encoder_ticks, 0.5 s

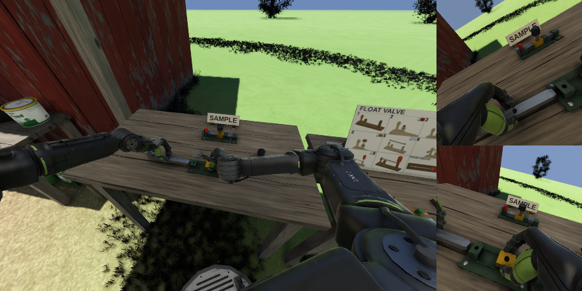R joints 63 43 -85 120 -164 82 -61, 506 -124 36, 32 31 -90, 85 -51 13, 24, tips 14 25 124, 23 64 125, 6 65 125, -10 43 56, -22 42 51. L joints 95 24 -117 74 96 -29 25, 610 58 34, -9 -16 -98, -88 47 0, 15, tips 15 -31 124, 24 -61 125, 6 -62 126, -10 -43 55, -22 -42 50. Torso joints 412. Base. Head -18 43. Camera 104 -26 536, 69 -23 -68, -31 -95 0
2769,2541,1078,3416,184,2978,1359,24,14,25,124,23,64,125,6,65,125,-10,43,56,-22,42,51,3125,2326,714,2889,3145,1718,2337,15,15,-31,124,24,-61,125,6,-62,126,-10,-43,55,-22,-42,50,412,0,0,2048,1841,2537

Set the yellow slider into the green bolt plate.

2777,2555,1103,3394,280,2938,1331,10,16,46,118,22,54,122,6,55,122,-10,43,55,-22,42,51,3124,2323,707,2897,3130,1726,2357,1,19,-50,117,22,-49,121,5,-52,122,-10,-43,56,-21,-41,51,412,0,0,2048,1841,2537
